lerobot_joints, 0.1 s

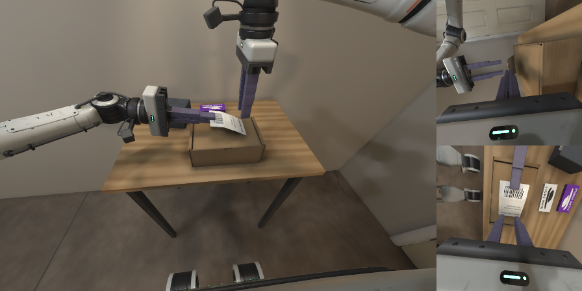R joints 116 25 -96 80 112 -99 -33, 491 -115 159, 0 0 -100, 100 -2 0, 30. L joints 84 44 -92 93 -13 42 2, 493 -22 137, -2 -99 -17, 0 17 -99, 0. Torso joints 195. Base. Head -6 47. Camera 150 -8 384, 68 -7 -73, -10 -99 0
{"right_j1.pos": 115.9, "right_j2.pos": 24.5, "right_j3.pos": -95.9, "right_j4.pos": 80.5, "right_j5.pos": 112.5, "right_j6.pos": -98.7, "right_j7.pos": -32.5, "right_grip.pos": 23, "left_j1.pos": 83.7, "left_j2.pos": 44.2, "left_j3.pos": -91.5, "left_j4.pos": 92.5, "left_j5.pos": -13.1, "left_j6.pos": 42.0, "left_j7.pos": 2.4, "left_grip.pos": 0, "t1.pos": 195.1, "forward.pos": 0.0, "left.pos": 0.0, "turn_left.pos": 0.0, "pan.pos": -5.9, "tilt.pos": 46.6}

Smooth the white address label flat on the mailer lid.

{"right_j1.pos": 114.4, "right_j2.pos": 24.7, "right_j3.pos": -96.2, "right_j4.pos": 81.8, "right_j5.pos": 111.4, "right_j6.pos": -97.2, "right_j7.pos": -31.7, "right_grip.pos": 23, "left_j1.pos": 82.0, "left_j2.pos": 44.3, "left_j3.pos": -91.4, "left_j4.pos": 92.2, "left_j5.pos": -13.2, "left_j6.pos": 42.2, "left_j7.pos": 0.9, "left_grip.pos": 0, "t1.pos": 195.0, "forward.pos": 0.2, "left.pos": 0.0, "turn_left.pos": 0.0, "pan.pos": -5.9, "tilt.pos": 46.6}
